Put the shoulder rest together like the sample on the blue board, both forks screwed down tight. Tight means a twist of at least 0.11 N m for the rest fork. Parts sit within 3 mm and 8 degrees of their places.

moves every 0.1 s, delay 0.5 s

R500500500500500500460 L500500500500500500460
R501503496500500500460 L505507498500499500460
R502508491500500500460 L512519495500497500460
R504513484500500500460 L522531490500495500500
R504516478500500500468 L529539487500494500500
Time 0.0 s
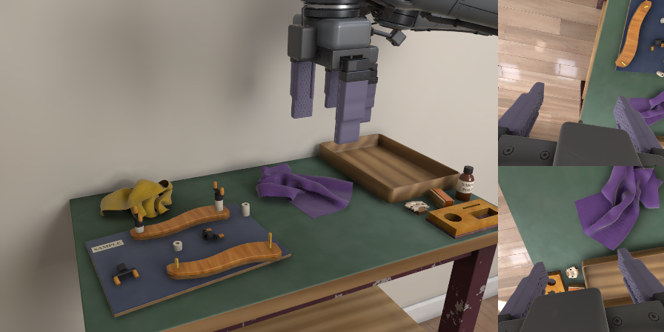C524 R547559460500600500460500592094e634516479 L523540384500600500460500592094e604510358

R506518473 L535541484500493500464
R506517470 L539539482500492500500
R506514467 L542534481500491500500
R506511464 L545529479500490500500
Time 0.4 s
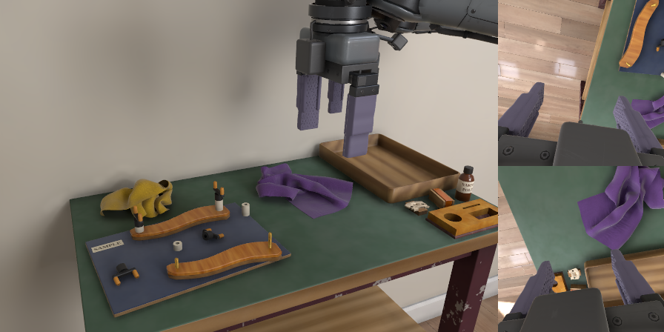C524 R547562456500600500460500592063e634515481 L528548382500600500456500590081e610514357

R507509462 L548523478500489500500
R507507461 L550516477500489500500
R507504461 L550510477500489500500
R507502463 L548505478500490499500
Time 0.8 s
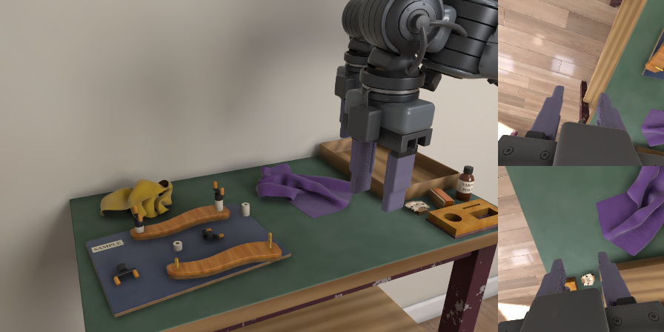C524 R550570443500600500460500592045e629516487 L545565374500600500445500584045e629521352

R506501469 L540503482500492499500
R504500477 L529501486499493500500
R502499487 L516500492
L506500497500499499500
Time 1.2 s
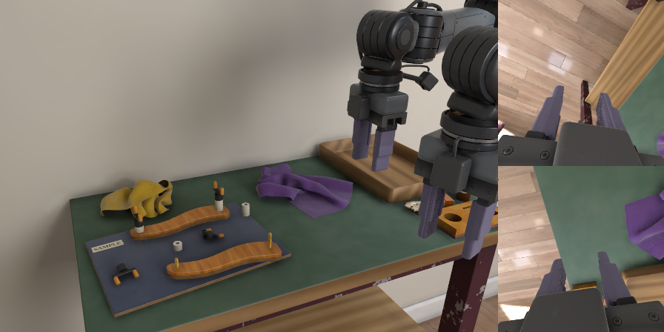C524 R553573426500600501460499592045e618519489 L567572364499600500432499573045e652523345

R500500500
L500501501500500500500
hold
L500500500
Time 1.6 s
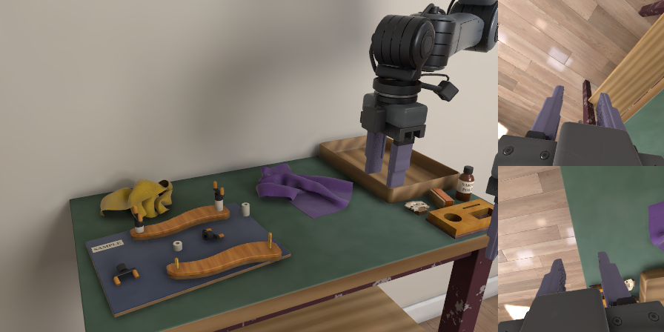C524 R555573416500600500460500592045e612521486 L580573358499600500425500566045e665521341

R500500500 B501501498
B503504493
B506508486
B509511479
